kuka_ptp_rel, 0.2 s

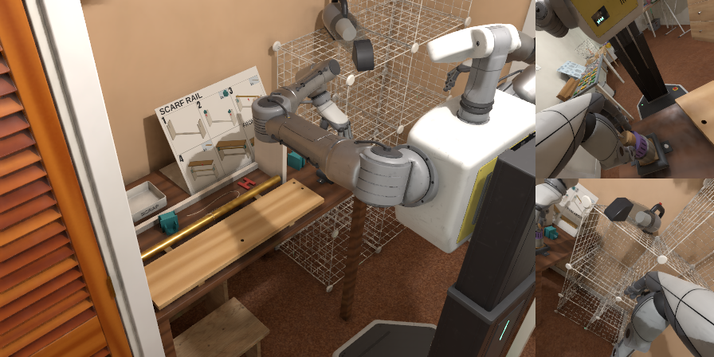R joints 35 139 -81 131 -31 5 137, 355 -512 240, 0 0 -100, 100 0 0, 104, tips 9 -10 133, 25 112 135, 7 113 135, -11 113 131. L joints 82 16 -73 75 119 -90 -94, 534 -96 122, 0 0 -100, 98 22 0, 25, tips 15 -29 134, 25 -70 135, 7 -71 136, -11 -71 131. Torso joints 708. Base. Camera -406 933 1107, 61 -49 -63, -63 -77 -1

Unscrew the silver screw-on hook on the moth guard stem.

R: PTP_REL {A1 -0.04, A2 0.01, A3 0.05, A4 0.02, A5 0.00, A6 -0.02, A7 0.02}
L: GRIP(19.5)
L: SET_thumb({thumb_x 0.8, thumb_y -2.1, thumb_z 0.0})
